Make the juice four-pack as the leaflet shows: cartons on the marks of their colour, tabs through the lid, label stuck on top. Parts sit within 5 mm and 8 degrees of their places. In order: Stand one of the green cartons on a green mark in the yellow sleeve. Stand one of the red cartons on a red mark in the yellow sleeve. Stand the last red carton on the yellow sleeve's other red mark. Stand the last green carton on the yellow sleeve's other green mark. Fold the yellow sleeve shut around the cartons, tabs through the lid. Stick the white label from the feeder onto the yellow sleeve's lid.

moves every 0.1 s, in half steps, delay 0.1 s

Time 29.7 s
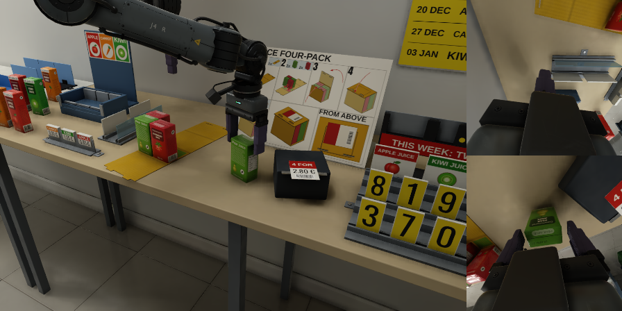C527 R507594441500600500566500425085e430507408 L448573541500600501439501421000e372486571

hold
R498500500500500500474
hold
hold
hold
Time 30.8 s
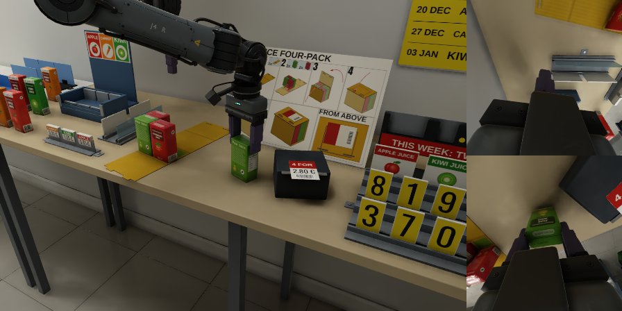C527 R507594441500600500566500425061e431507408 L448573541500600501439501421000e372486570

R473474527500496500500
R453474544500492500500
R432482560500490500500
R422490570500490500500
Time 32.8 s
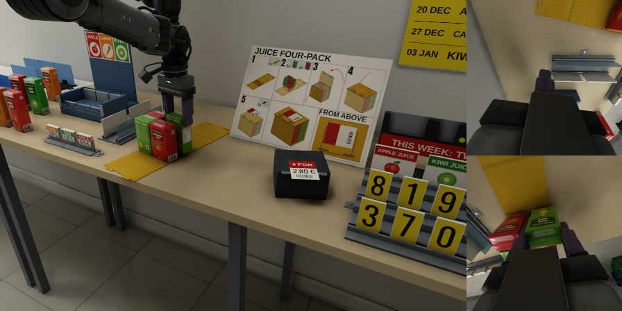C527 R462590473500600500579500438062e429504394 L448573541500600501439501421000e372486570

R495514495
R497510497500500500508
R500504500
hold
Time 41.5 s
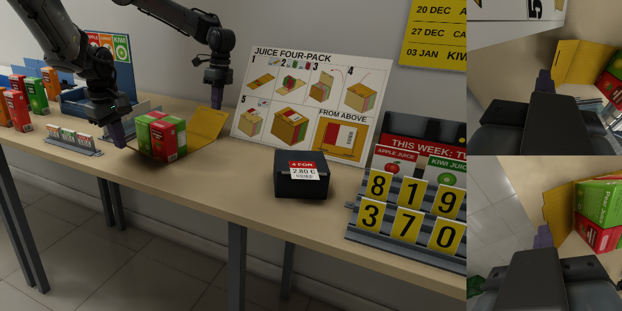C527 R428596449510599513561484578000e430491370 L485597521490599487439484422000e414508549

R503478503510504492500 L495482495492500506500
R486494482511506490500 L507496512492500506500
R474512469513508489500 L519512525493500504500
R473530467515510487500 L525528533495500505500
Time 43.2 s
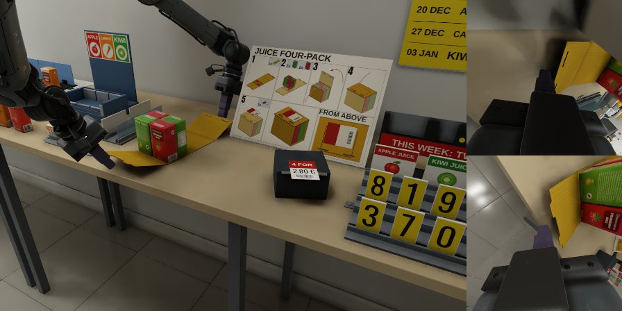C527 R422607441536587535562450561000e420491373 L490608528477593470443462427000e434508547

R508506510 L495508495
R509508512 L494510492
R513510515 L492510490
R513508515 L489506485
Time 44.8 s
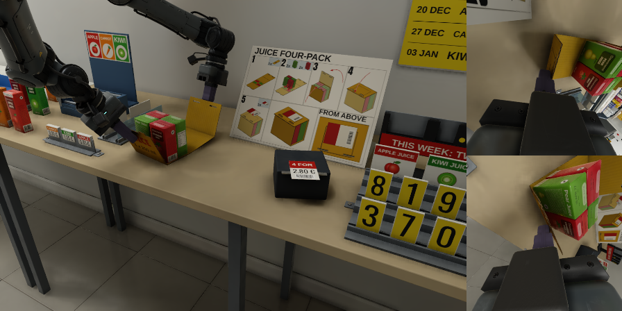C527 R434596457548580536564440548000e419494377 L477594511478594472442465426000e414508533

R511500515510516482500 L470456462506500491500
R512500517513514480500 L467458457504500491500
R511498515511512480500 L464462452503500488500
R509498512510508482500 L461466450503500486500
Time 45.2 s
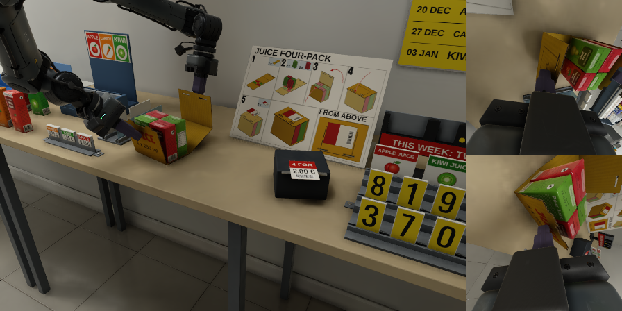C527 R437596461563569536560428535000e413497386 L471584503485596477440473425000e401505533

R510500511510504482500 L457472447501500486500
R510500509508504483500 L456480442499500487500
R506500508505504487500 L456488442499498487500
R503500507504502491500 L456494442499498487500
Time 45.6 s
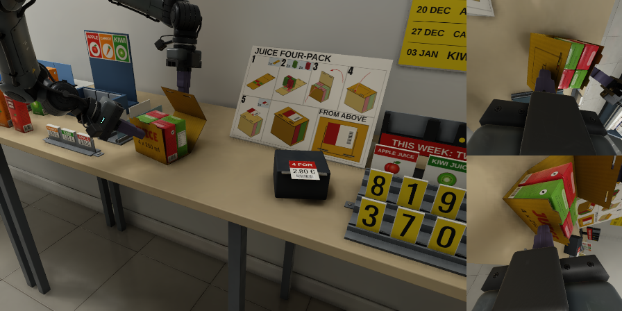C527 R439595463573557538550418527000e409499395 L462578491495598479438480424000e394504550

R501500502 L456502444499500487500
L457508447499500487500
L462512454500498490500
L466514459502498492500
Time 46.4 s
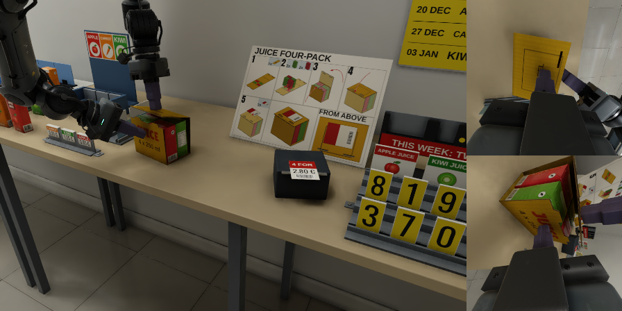C527 R439595464575553538547415525000e408499398 L447581472511597480437491423000e416505566

L490510489
L496506493500500498500
L497504495
L500500498500500500500
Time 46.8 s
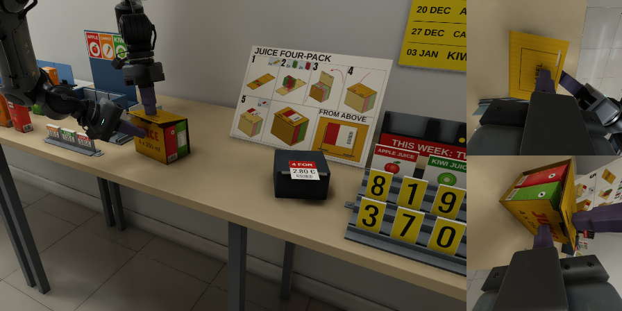C527 R439595464575553538547415525000e408499398 L444583469512598482437493422000e419506564

L500500500
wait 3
R502500500
hold
hold
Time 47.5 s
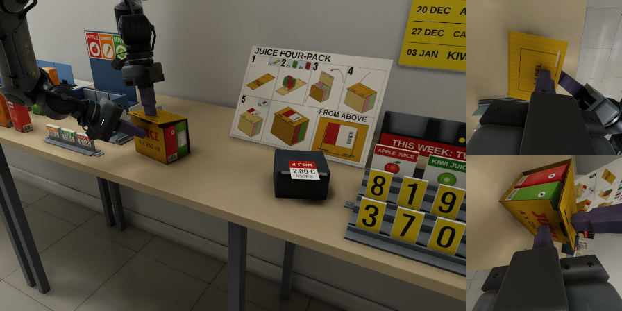C527 R439595464575553538547415525000e408499398 L444584469512598482437493422000e419506564

R502502500
hold
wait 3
L501502502
R501500502 L503504503
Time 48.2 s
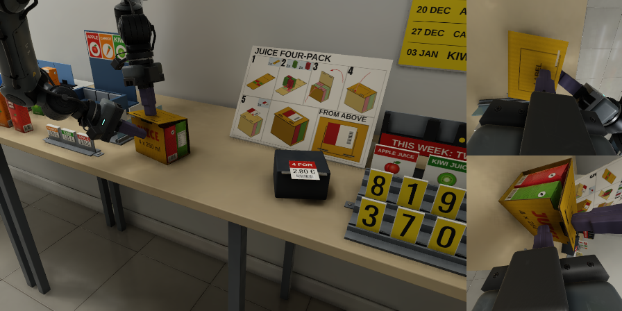C527 R440596464575553538547415525000e408499399 L444584469512598482437493422000e419506564

L503504503
L501502502
R500500500
hold
hold
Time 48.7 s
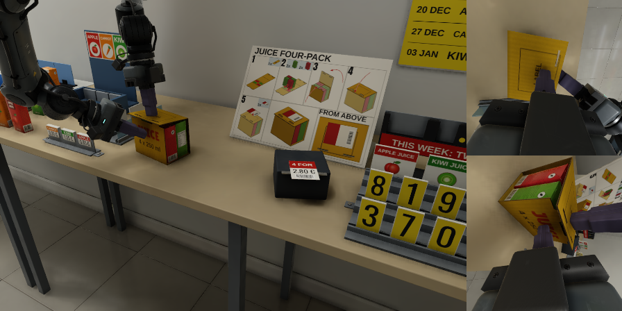C527 R440596464575553538547415525000e408499399 L445584469512598482437493422000e419506564

hold
R498500500
hold
R500500500
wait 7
L500506500
L500512500
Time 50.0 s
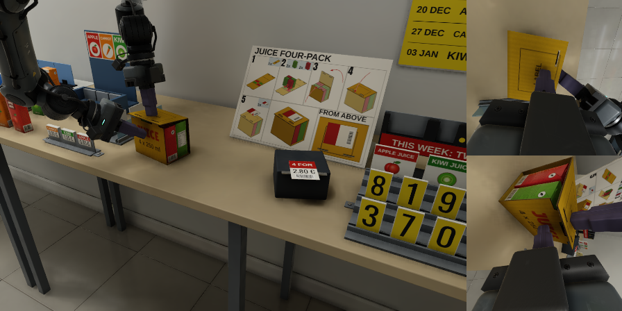C527 R440596464575553538547415525000e408499398 L445584469512598482437493422000e419506564

L500514500
L500512500
L500508500
hold
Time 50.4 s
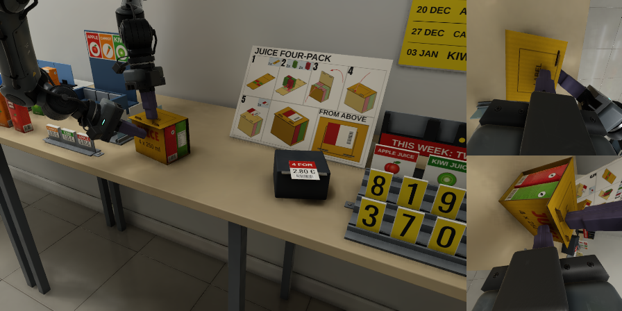C527 R440596464575553538547415525000e408499398 L445586469512598482437493422000e418506563

hold
R491500496 L500496500
R478498489 L500480502
R465490483 L500454502
R459476480 L501434506
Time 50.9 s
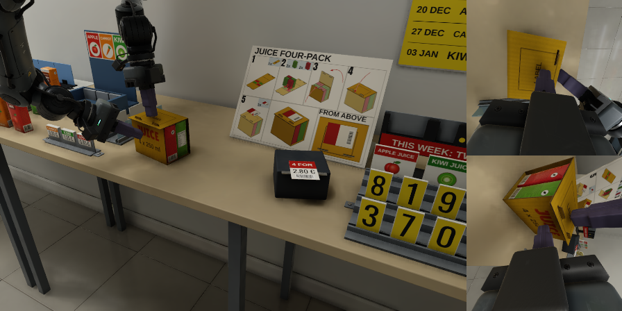C527 R436595462575553538547415524000e407499398 L445583470512598482437493422000e419506564

R469444484e480474452 L501432529502504500500
R484416490502500500526e478460429 L501442556506510501500
R502408492508504502500e487458423 L502464587508514502500
R514416493517508506500 L501482609510518502500
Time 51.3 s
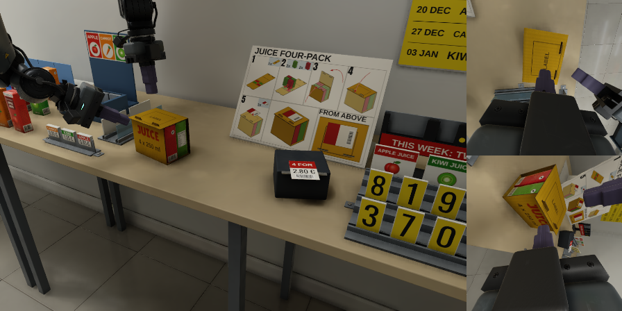C527 R431581459575554539548416523000e402493388 L445569478511598484434495425000e419503572

R529444488532514514500 L502492622512520503500
R541474481546518521500 L502494622510520502500
R549492477552520525500 L503494618510518502500
R549496477553522527500 L503492618510518502500e404452516
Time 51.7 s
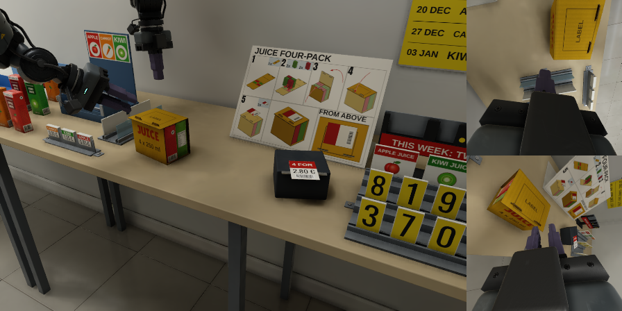C527 R438571456573552544560420495026e406487374 L445567504507599489423498436000e403493587

R549498475555522529500 L505492618509520504500e416460501
R549498475554522531500 L504494622509520504500e430468490
R551498475554522533500 L506494623509518504500e448478486
R549498477553520535500 L503494618511518505500e469488491
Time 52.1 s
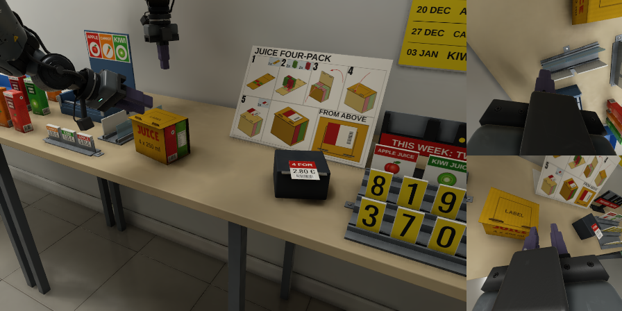C527 R449571450569549553572446456026e413483365 L445566530503600495415500448000e384484588

R549498475551520535500 L503494593509514504500e491492504
R549498475551520537500 L504496563505508503500e502494511
R549498475550520539500 L503500531504504501500e504496509
R549498475550518539500
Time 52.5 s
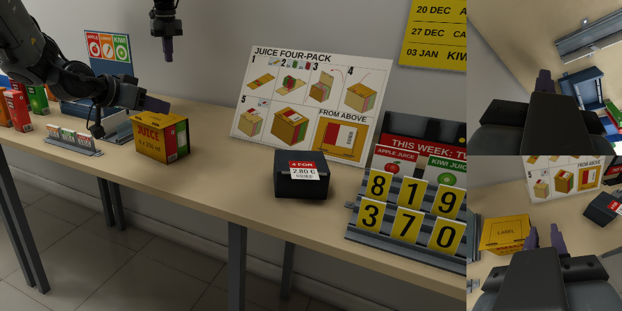C527 R459570445565545561572489432026e420479359 L445564548500600500410500456000e380481588

R547498474550518541500
R547498474550518543500
R549498475547516544500 L502500500
R549498475547514544500
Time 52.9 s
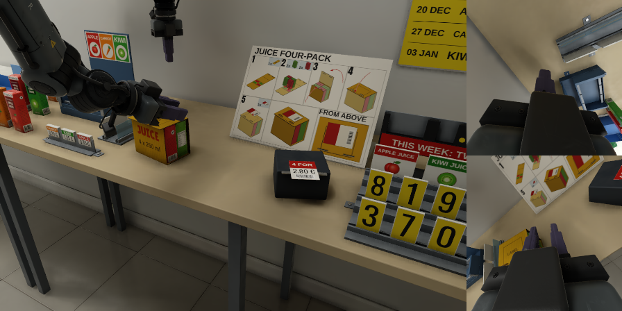C527 R470570440560541569558537427026e425475354 L445565548500600500410500456000e380481589

R549496475547514546500
R547498474544514547500
R547498474544514549500
R547498474544514549500e526496496
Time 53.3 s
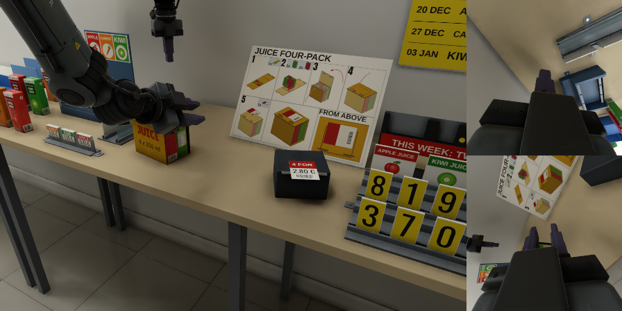C527 R481569434554536576530576442026e430473352 L445565548500600500410500456000e380481589

R547496476542512549500e525500498
R547496476538510546500
R536498480530508538500
R524500487521506525500
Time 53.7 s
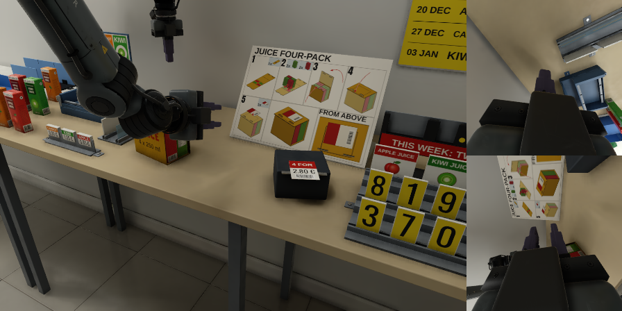C527 R491569429549531582495594467026e435473351 L445565548500600500410500456000e380481589

R512500495511504513500
R504500499505502505500
hold
hold
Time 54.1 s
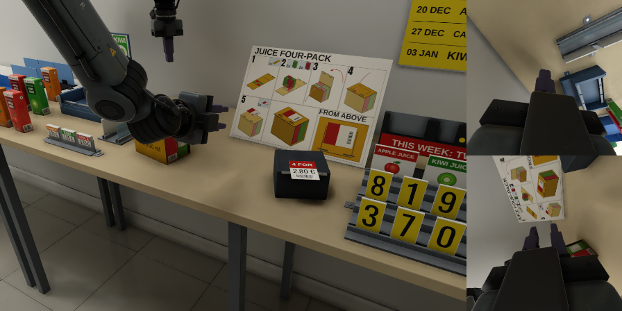C527 R493569428548529583485596475026e435474352 L445565548500600500410500456000e380481589

hold
B500495504
B500485512
B501473522
B502462531
B503452539
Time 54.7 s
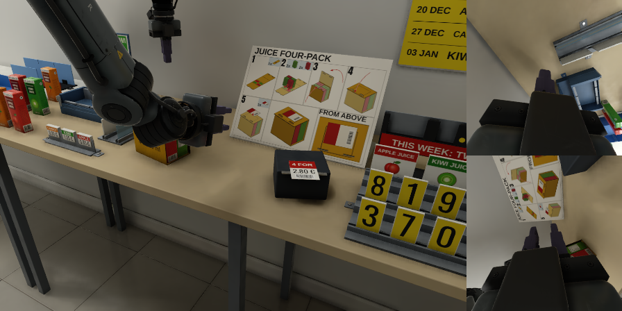C527 R496569425545529584486596474026e441474347 L444565543500600500412500453000e377481582

B503445545
L500500498 B504440550
B505437552
B505436553
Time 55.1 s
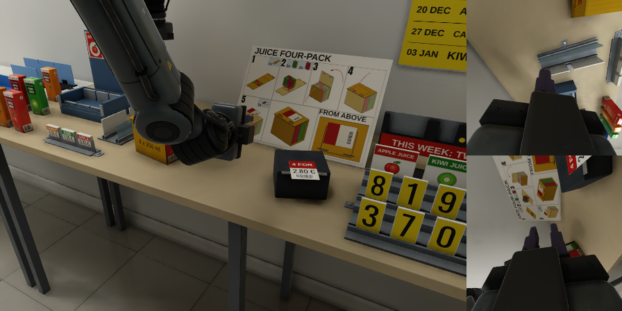C527 R508569412533529590490596472026e464474328 L440565523500600500419500442000e369481552

B505436553
B504440550
B503445546
B503452540
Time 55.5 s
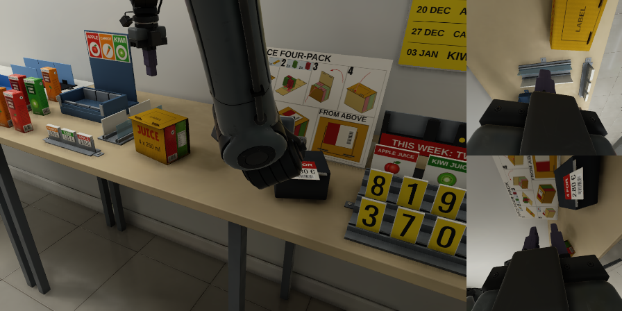C527 R525569400519529594494596471026e494474309 L440565498500600500429500429000e365481516

B502461532
B502472523
B501483514
hold
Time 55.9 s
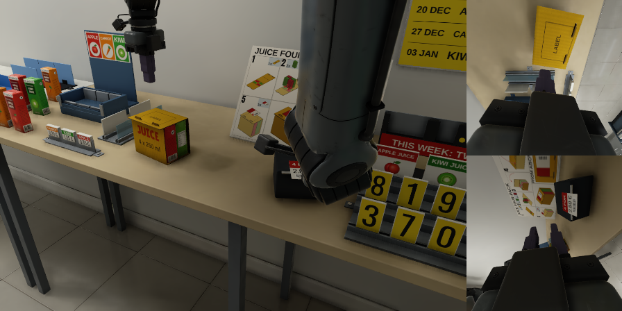C527 R536569393509530595497596471026e515474300 L442565482500600500437500423000e366481493

hold
hold
hold
hold
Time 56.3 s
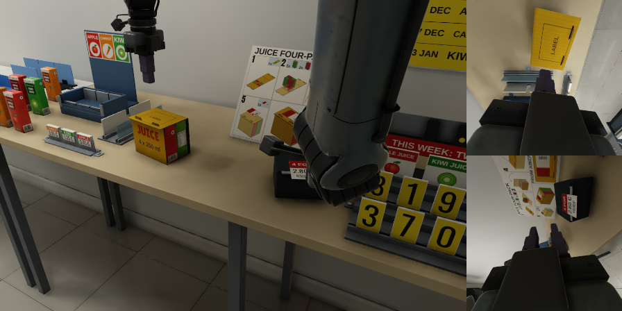C527 R537569393508529595498596471026e517474300 L442564482500600501437500422000e366481491

hold
R500502500 L500502500
R500514502 L500508500
R501530506 L500516498
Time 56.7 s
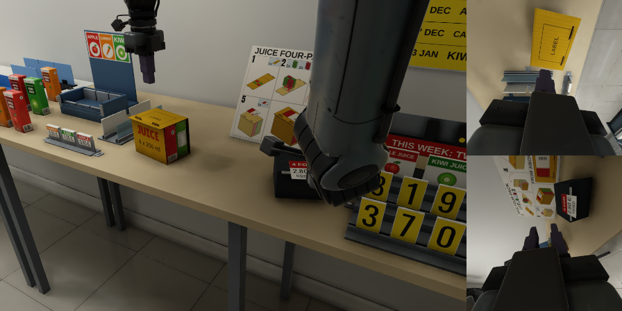C527 R537569393508529595498596471026e517474300 L442565481500600500437500422000e366481491

R501554513500498500500 L500528498500498500500
R503572513 L500536498
R504574519500498500500 L500530500
R501566523 L498520500
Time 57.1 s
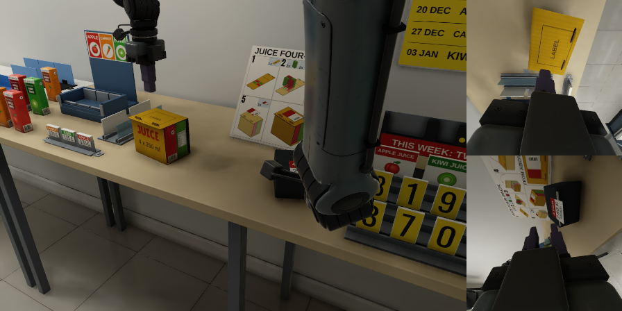C527 R538582396507529595498596471026e515483307 L442571481500600500438500421000e366480492

R501548521 L498510500
R501528515
R503512507
R501504502
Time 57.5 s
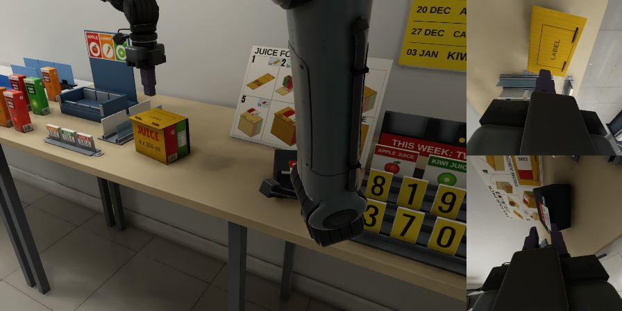C527 R538591400507529595498596471026e514491317 L442573481500600500438500421000e366479494

hold
R498500500
hold
hold
R501506504506500499500
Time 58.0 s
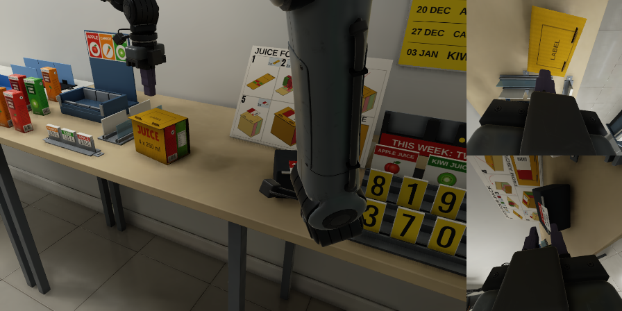C527 R538591400507529595498596471026e514492318 L442573481500600500438500421000e366479494

R501512513513500499500
R503518523516500500500
R503520530519500498500
R502516533515500499500
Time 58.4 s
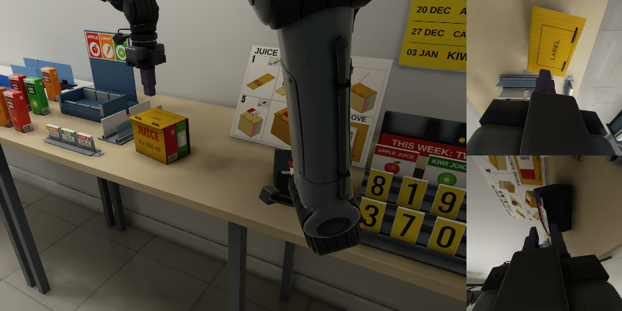C527 R538593402507522597498598479026e512497326 L442573481500600500438500421000e366479494

R500510535508500500500
R502506525
R502504517
R500502508
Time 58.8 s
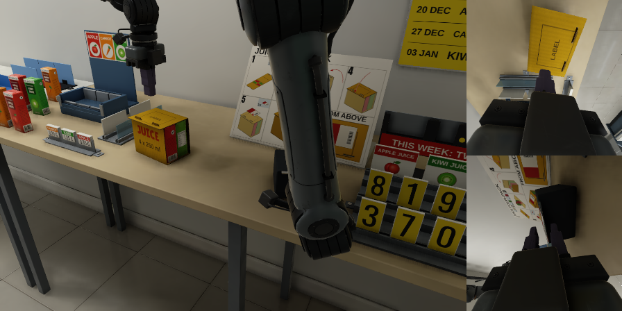C527 R539596409507514599499599486026e512502339 L442573481500600500438500421000e366479494

hold
hold
R502500500500500500474
hold
R500500500
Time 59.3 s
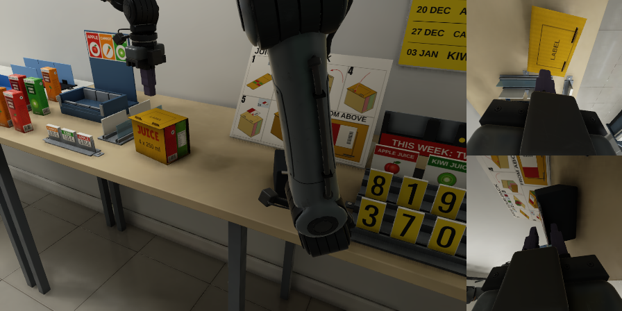C527 R539596410507514599499599486026e512502339 L442573481500600500438500421000e366479494

hold
hold
hold
hold
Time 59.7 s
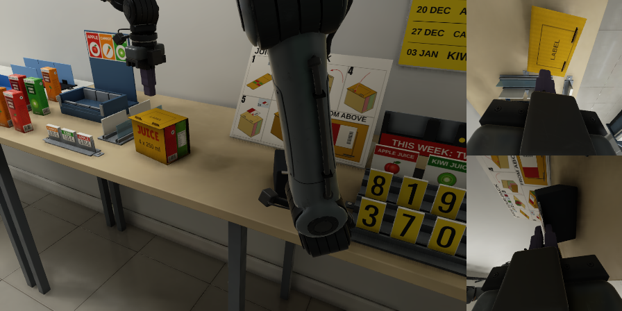C527 R539596410507514599499599486001e512502339 L442573481500600500438500421000e366479494

hold
hold
hold
R500496500
R500486498
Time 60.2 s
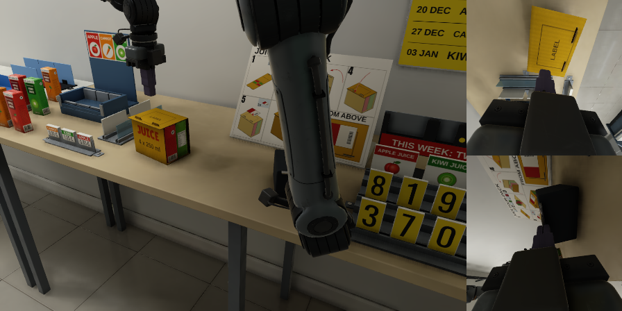C527 R539596410507513599499599487000e512503339 L442573481500600500438500421000e366479494

R501468496
R500454492
R495440485
R486434489500496500500
